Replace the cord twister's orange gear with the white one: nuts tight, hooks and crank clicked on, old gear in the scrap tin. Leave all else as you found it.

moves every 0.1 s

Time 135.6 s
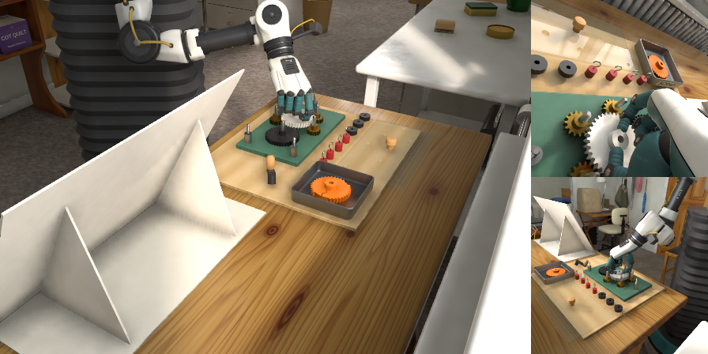C534 R518630499500600500540500408009t518531606i521563608m506545563r490543556l478541551e429596530

hold
hold
R500501501
R500504501
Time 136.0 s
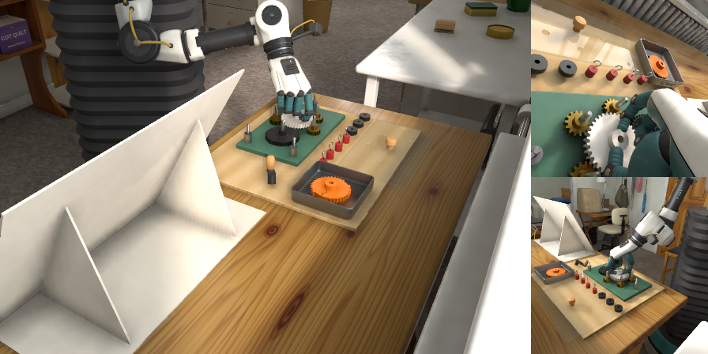C534 R518630499500600500540500408009t519531606i521563608m506545563r490543556l478541551e429596530

R500506501
R500506501
hold
hold
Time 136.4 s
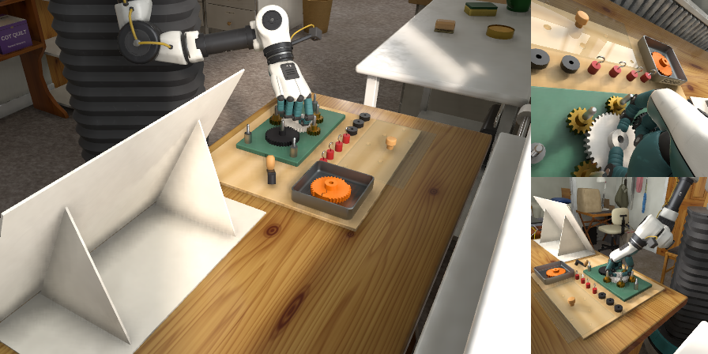C534 R518632499500600500540500408009t519531606i521563608m506545563r490543556l478541551e429597531

Rt502513494
R500499501
hold
Rt500507497i499491496
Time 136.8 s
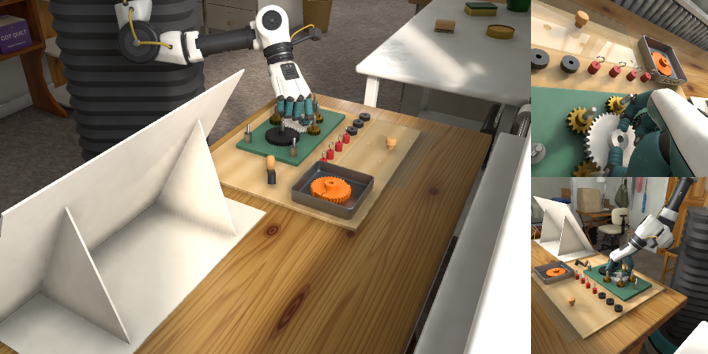C534 R518633499500600500540500408009t519531606i521563608m506545563r490543556l478541551e429597531

Rt499500500i500499500
Rt500498500i501502500
Rt500496500i501504500
R499493501t499493500i499506500m500499503r500499502l500499501
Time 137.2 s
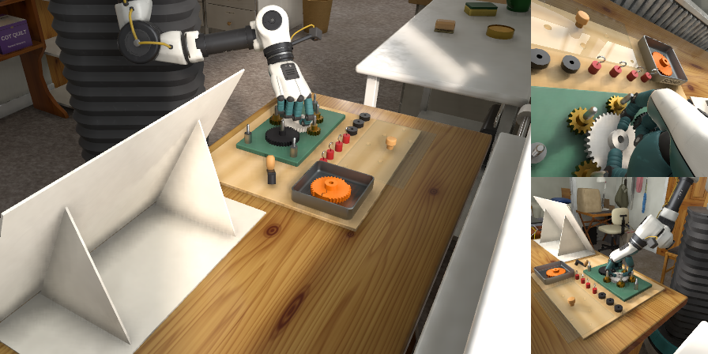C534 R518633499500600500540500408013t519527606i521566608m506545563r490543556l478541551e429597531

R499482501t498495500i497506500m500499507r500500504l501497503
R500472501i497503500m500498507r500499504l500498505
R500468501m500500506r500497505
R500470501m500500505r500497504l500500502
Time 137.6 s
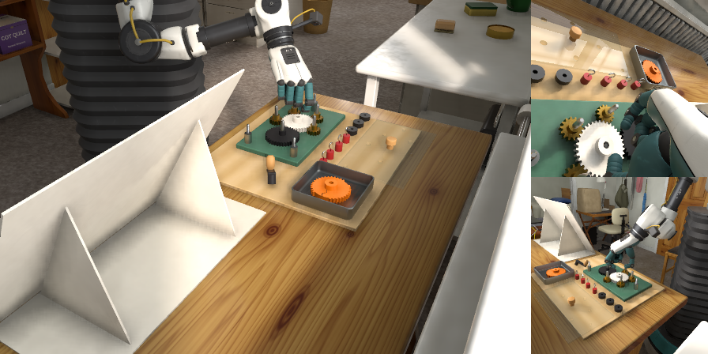C534 R518622499500600500540500408019t517523607i518570608m506543571r490540562l478539556e430596529

R500475501i499500500r500499505l501500502
R500482500
Rm500500501r500500502l501500502
R499497501r500500501l500500502
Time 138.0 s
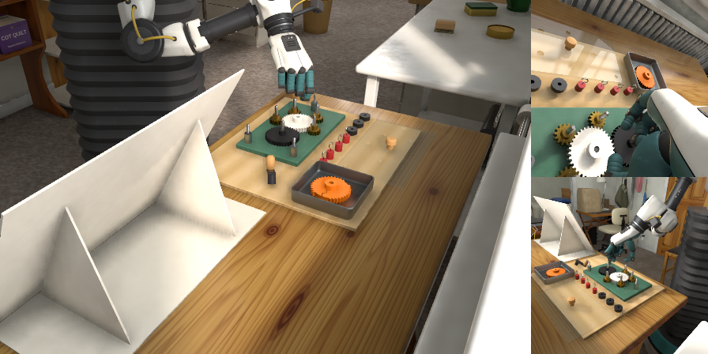C534 R518617499500600500540500408019t517523607i517570608m506543574r490540566l479539558e432595527

hold
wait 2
Rt500498504i500503506m500500504
Rt501489513i501514514m499505522
Rt500476517i503527516m498527543
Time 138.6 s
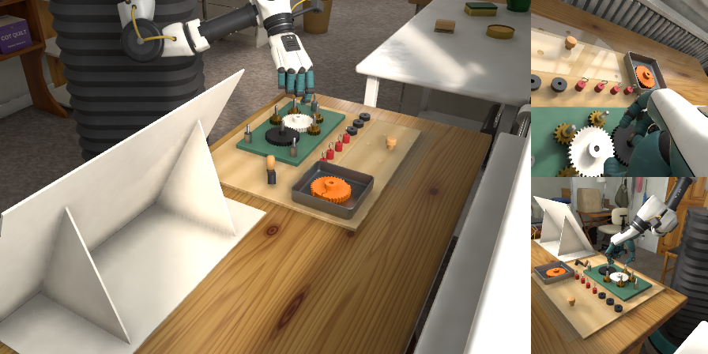C534 R518617499500600500540500408032t518516616i517581620m506545590r490540566l479539559e432595527

Rt499470511i506529509m499552544
Rt500477503i506516502m500555526
Rt498489500i504507499m502534506
Rt498495499m502516499
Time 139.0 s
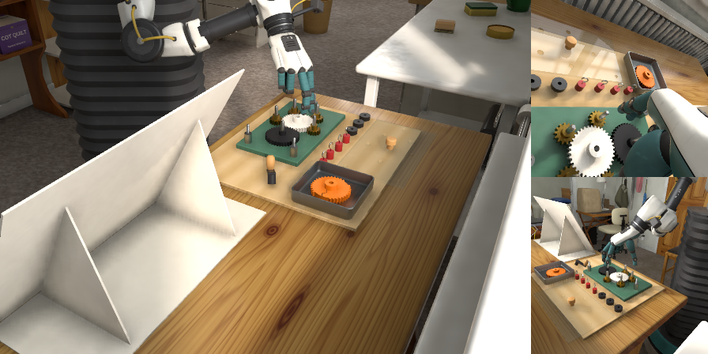C534 R518617499500600500540500408096t516489623i523603625m506602625r490540566l479539559e432595527

hold
hold
R508498497500497500500t500511501i500493500m500491500
R517498493500494500500t500517502i500488501m500487501
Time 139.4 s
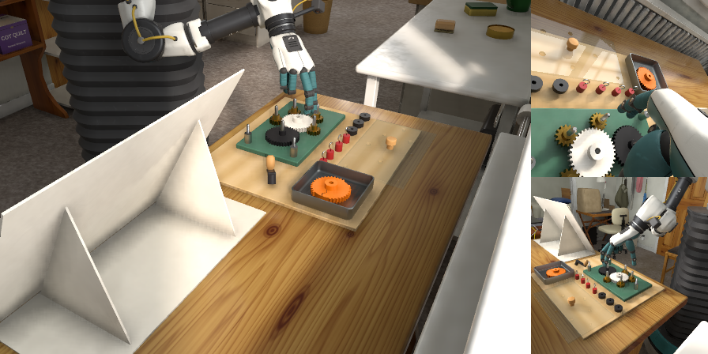C534 R520617498500600501542501409091t515494624i523599626m506601625r490540566l479539559e433595527

R522498491499492500500t500515501i500488500m500487500
R521498491499492500500t500512500i500489500m500488500
R521498492500492499500t500511500i500489500m500488500
R521497492500492499500t500513500i500488500m500488500
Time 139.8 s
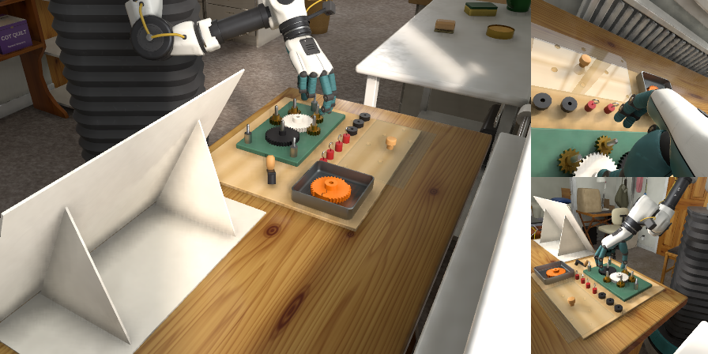C534 R529617494500600500552500415058t515511625i523584626m506584625r490540566l479539559e439592524

R521498491500492499500t500512500i500489500m500488500
R520498491500492500500t500509500i500488500m500488500
R520498491500492500500t500504499i500497499m500497499
R520498491500492500500t502523493i499488497m499488496r500500498l500500499
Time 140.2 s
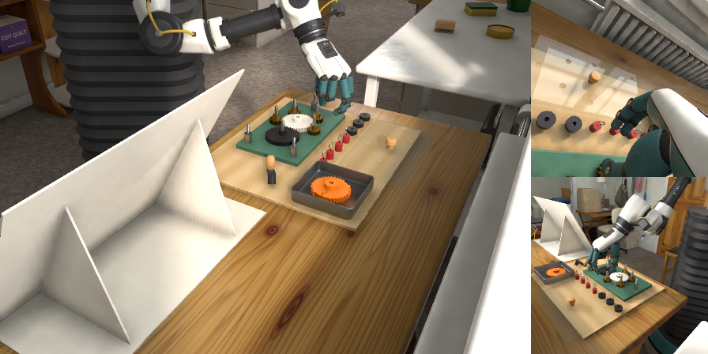C534 R538617490499600501561501421036t515523624i523573625m506573625r490540566l479539559e445590522

R521498491499492499500t500504499i500496499m500497499r500500499l501500500
R521497491499493499500t502521494i499487498m500488497r500500498l500500499
R521497492500493499500t499492503i501504502m500504502r500500501l500500501
R520498492500492500500t499490503i501504502m500504502l500500501
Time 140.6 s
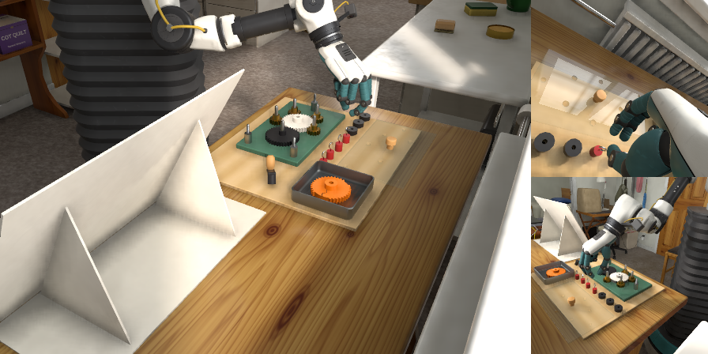C534 R547617486500600500569500428018t516534622i523566625m506567624r490540565l478539559e451586521

R519498492500492500500
R520498491500492499500
R520497491500492499500
R520497491499492499500
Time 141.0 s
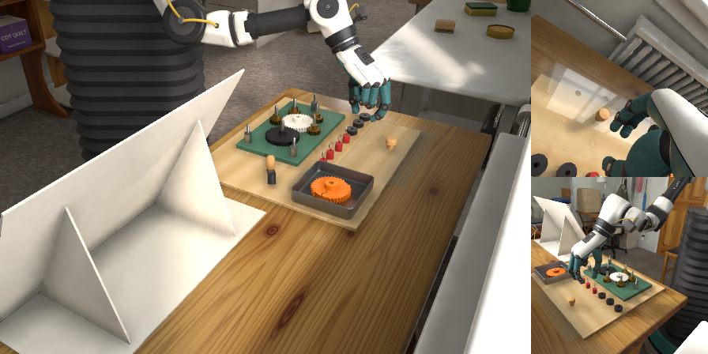C534 R555617483500600501577501437031t515524625i524569626m506570625r490540566l479539559e459582520

R520497492499493499500
R520498492500493499500
R520499492500492500500
R519500491500492500500
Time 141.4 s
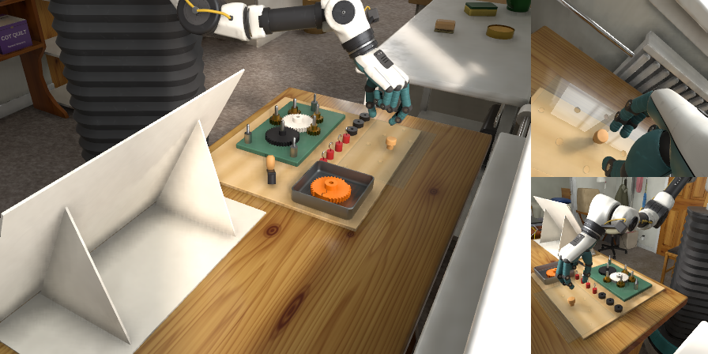C534 R564617479499600500584501445031t515524625i524569626m506570625r490540566l479539559e467577521

R515504494500494500500
R510508496499496499500
R505511499
R501511500
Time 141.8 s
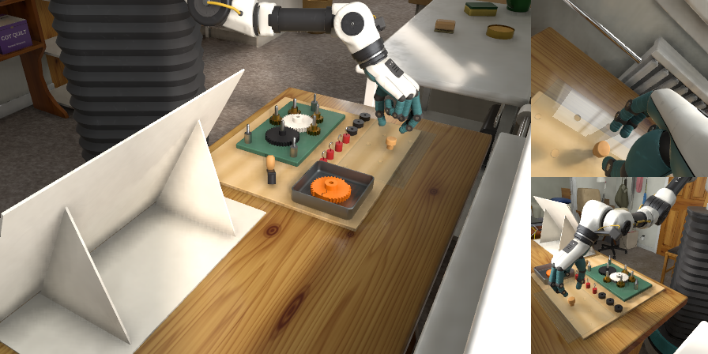C534 R568621477500600500586500450031t515524625i524569626m506570625r490540566l479539559e473572522

R499506501
R499501501500500500500
hold
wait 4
R498497501
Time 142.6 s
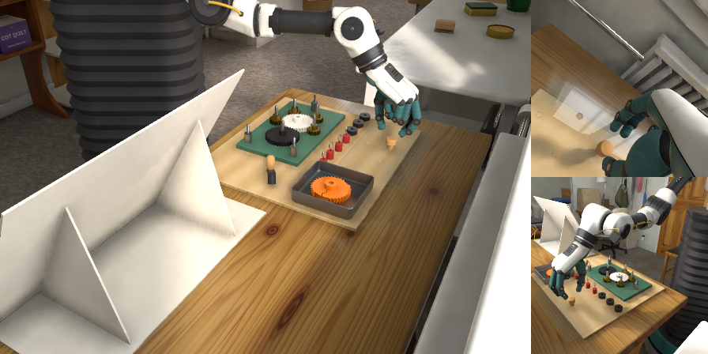C534 R568623477500600500586500450031t515524625i524569626m506570625r490540566l479539559e473572522

hold
hold
hold
R499509500
R500518500
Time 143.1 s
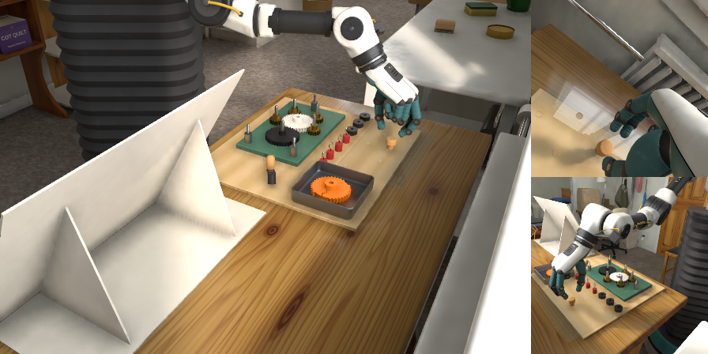C534 R568624477500600500586500450031t515524625i524569626m506570625r490540566l479539559e473572522

R500521500
R500514500
R498507501
hold
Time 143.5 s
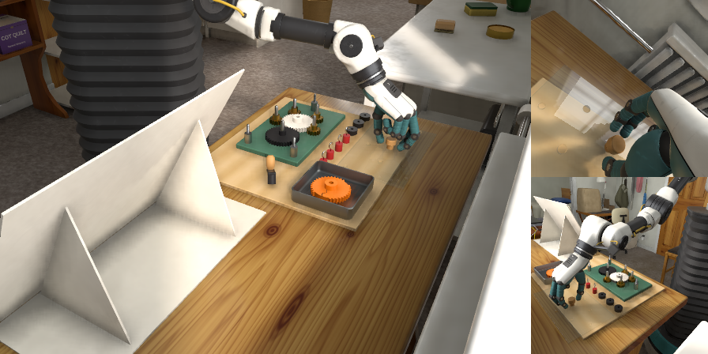C534 R568631476500600500586500450031t515524625i524569626m506570625r490540566l479539559e476571524

hold
hold
R499498501
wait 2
Rt500506500i500494500m500490501
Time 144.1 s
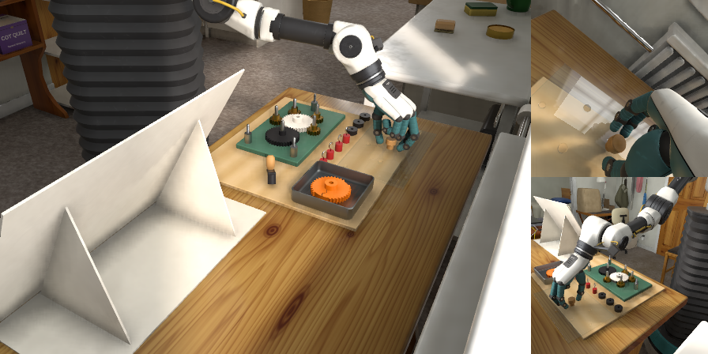C534 R568631476500600500586500450031t515524625i524569626m506570625r490540566l479539559e476571524

hold
Rt500506500i500493500m500494500
Rt500505500i500495500m500497499
Rt501508498i499495499m500494498
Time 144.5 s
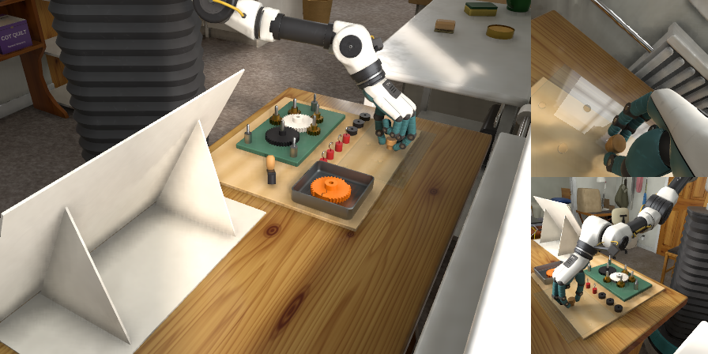C534 R568631476500600500586500450018t515530625i524562626m506562626r490540566l479539559e476571524

Rt502522492i498489496m499487495r500500498l500501498
R499495501t504530487i497485494m499484492r500500497l501500497
R499491501t503525490i498488495m499487494r500500497l501501497
R499484501499500500500t503524491i498487495m500486494r500500497l501501498
